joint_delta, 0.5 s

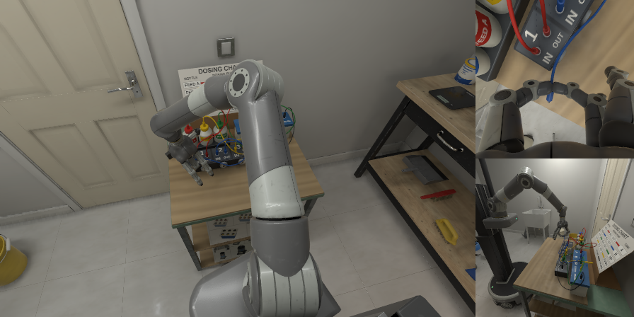R joints 24 57 44 93 135 -65 50, 663 8 866, 6 -19 -98, -97 -26 -1, 0, tips 0 -16 159, 30 99 174, 0 5 161, -30 99 174. Torso joints 800. Base. Head -28 50. Camera 8 121 1665, 57 -29 -77, -46 -89 0

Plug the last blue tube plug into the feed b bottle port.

R273466373398419265640501t500517489i500496502m500475481r500496502 B500500500
